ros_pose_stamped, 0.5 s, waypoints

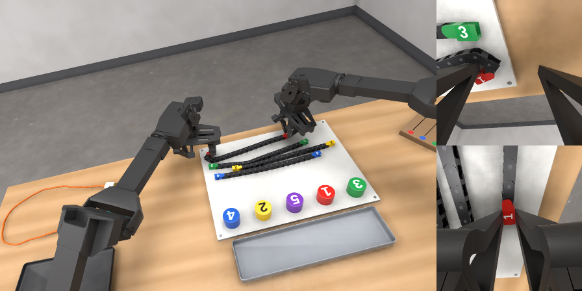R 545 -160 16, 11 1 -99, 99 8 11, 12. L 572 109 18, 18 -10 -98, 39 92 -3, 66. Camera 1 141 635, 68 -11 -72, -29 -95 -13
right_pose: {position: {x: 0.5453, y: -0.1597, z: 0.0162}, orientation: {x: 0.676, y: 0.735, z: 0.042, w: 0.035}}
right_gripper: {position: 0.0115}
left_pose: {position: {x: 0.5718, y: 0.1088, z: 0.0177}, orientation: {x: 0.197, y: 0.975, z: -0.033, w: 0.097}}
left_gripper: {position: 0.0660}

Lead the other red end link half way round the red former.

right_pose: {position: {x: 0.5441, y: -0.1578, z: 0.0159}, orientation: {x: 0.678, y: 0.733, z: 0.041, w: 0.036}}
right_gripper: {position: 0.0090}
left_pose: {position: {x: 0.5685, y: 0.0980, z: 0.0410}, orientation: {x: 0.455, y: 0.879, z: -0.012, w: 0.143}}
left_gripper: {position: 0.0551}
